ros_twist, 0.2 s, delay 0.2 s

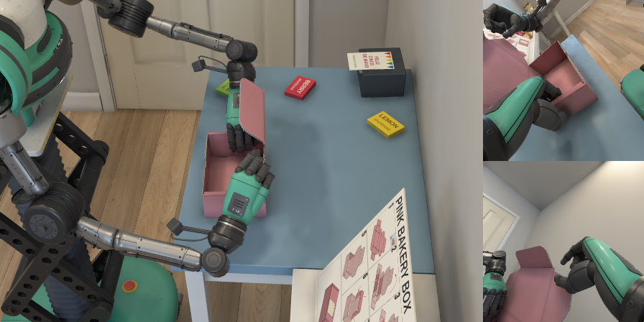R 507 -148 1047, 26 96 -12, 25 6 97, 12, tips 15 28 124, 15 66 125, 7 43 74, -10 40 66, -21 39 60. L 442 83 888, -2 -7 -100, -5 100 -6, 3, tips 16 -36 122, 21 -54 126, 4 -55 125, -13 -56 121, -28 -56 108. Base. Camera 623 -1271 2080, -9 73 -67, 100 8 -5

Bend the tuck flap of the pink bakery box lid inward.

right_twist: {linear: {x: -0.039, y: -0.072, z: -0.001}, angular: {x: -0.63, y: 0.93, z: -0.47}}
right_gripper: {position: 0.012}
right_thumb: {thumb_x: 0.000, thumb_y: 0.000, thumb_z: 0.000}
right_index: {index_x: 0.000, index_y: 0.000, index_z: 0.000}
right_middle: {middle_x: 0.000, middle_y: 0.000, middle_z: 0.000}
right_ring: {ring_x: 0.000, ring_y: 0.000, ring_z: 0.000}
right_little: {little_x: 0.000, little_y: 0.000, little_z: 0.000}
left_twist: {linear: {x: 0.000, y: 0.000, z: 0.008}, angular: {x: 0.00, y: 0.00, z: 0.00}}
left_gripper: {position: 0.000}
left_thumb: {thumb_x: 0.000, thumb_y: 0.000, thumb_z: 0.000}
left_index: {index_x: 0.000, index_y: 0.000, index_z: 0.000}
left_middle: {middle_x: 0.000, middle_y: 0.000, middle_z: 0.000}
left_ring: {ring_x: 0.000, ring_y: 0.000, ring_z: 0.000}
left_little: {little_x: 0.000, little_y: 0.000, little_z: 0.000}
cmd_vel: {linear: {x: 0.000, y: 0.000}, angular: {z: 0.00}}
